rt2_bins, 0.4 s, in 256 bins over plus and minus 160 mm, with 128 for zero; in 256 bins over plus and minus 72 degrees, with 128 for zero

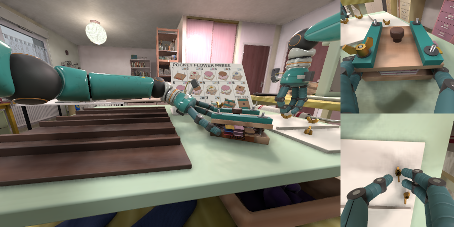R 649 -396 842, 0 0 -100, 26 -96 0, 15, tips 0 -17 145, 12 16 147, -12 15 147. L 527 -104 823, -31 -85 -43, -93 37 -6, 117, tips 0 68 146, 12 -66 146, -12 -65 148. Base. Camera 184 9 926, 97 9 -23, 9 -100 0

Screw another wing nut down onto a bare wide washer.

0 128 129 115 128 128 128 224 128 128 128 128 128 128 128 128 128 128 128 128 128 128 128 48 128 128 128 128 128 128 128 128 128 128 128 128
